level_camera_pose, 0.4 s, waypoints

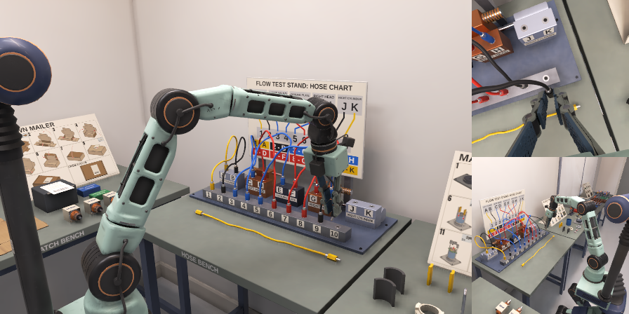R 244 451 999, 18 97 18, 70 0 -71, 14. Base. Camera 572, -1 29 96, 100 4 0
R561613500518597518570500429014 B500500500

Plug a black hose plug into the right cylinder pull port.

R580613519530580552587499450000
